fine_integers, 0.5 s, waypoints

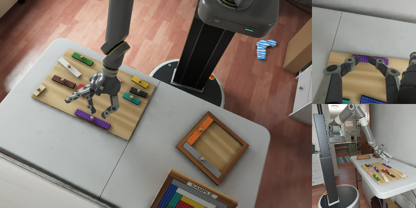R 544 -382 103, 58 -9 -81, -9 -99 5, 25, tips 0 -25 176, 30 124 157, 0 23 178, -30 124 157. Camera 880 -147 1015, -43 -2 -90, -26 96 10
54352,-38217,10304,29164,-1050,9424,2465,0,-2482,17580,3034,12437,15709,0,2313,17847,-3034,12431,15716

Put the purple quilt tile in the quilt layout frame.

55004,-41917,6986,28864,-2023,9313,2438,0,-2498,17575,3034,12384,15726,0,2323,17841,-3034,12445,15752
